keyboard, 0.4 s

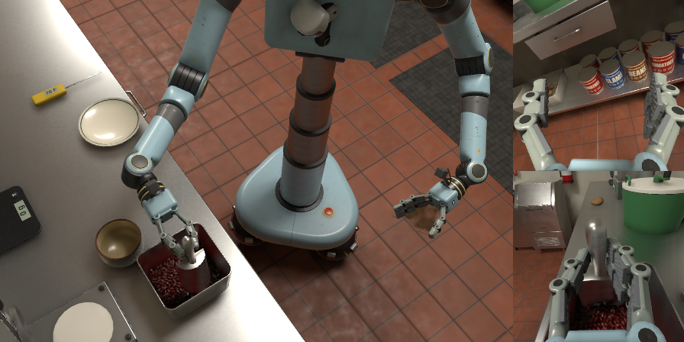R -134 1091 501, 57 10 -82, -82 1 -57, 20. L 438 1305 674, -77 19 -61, -50 42 76, 104. Camera 2168, 1 84 54, 100 -1 0

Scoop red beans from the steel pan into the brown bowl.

R> a1 f2 x20
